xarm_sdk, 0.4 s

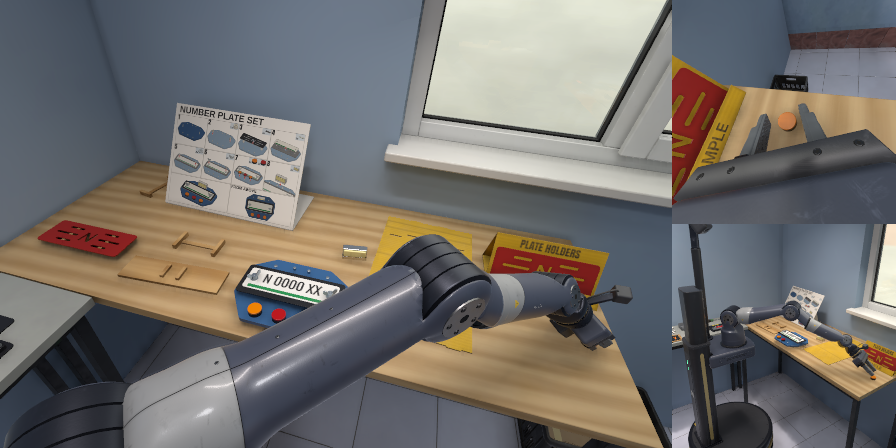R 572 -652 845, 33 -70 -64, -91 -42 0, 43. Base. Camera 3 -216 1426, 78 17 -60, 25 -97 5
arm.set_servo_cartesian([572.0, -652.3, 845.1, -179.9, -50.5, -65.3])
arm.set_gripper_position(331)
base.move(0.0, 0.0, 0.0)

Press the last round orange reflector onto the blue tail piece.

arm.set_servo_cartesian([576.4, -656.4, 825.1, -179.8, -50.6, -65.3])
base.move(0.0, -0.1, 0.0)
